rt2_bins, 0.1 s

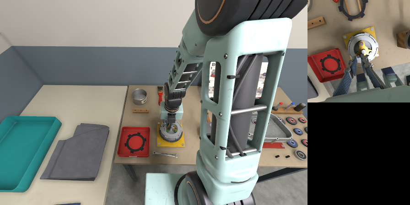R 345 67 121, 0 0 -100, -1 -100 0, 16. Base. Camera -4 136 753, 63 1 -77, 2 -100 0

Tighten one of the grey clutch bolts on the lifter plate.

0 128 128 128 128 128 128 225 128 128 128
